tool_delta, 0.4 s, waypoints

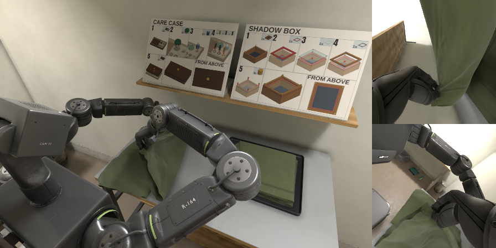R -166 544 571, 0 100 0, -91 0 42, 0, tips 10 45 99, 18 49 105, 2 51 106, -11 44 102, -24 46 92. L -63 659 923, 26 73 63, -96 11 27, 0, tips 12 -37 103, 18 -50 106, 3 -49 105, -11 -43 103, -23 -44 92. Base. Camera 782, -2 60 80, 100 3 0

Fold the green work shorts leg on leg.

R504522503501500500500t508528479i498476487m502485493r500499500l500500500 L500515499503502497499t502483492i499514495m501507497r500500500 B500500500
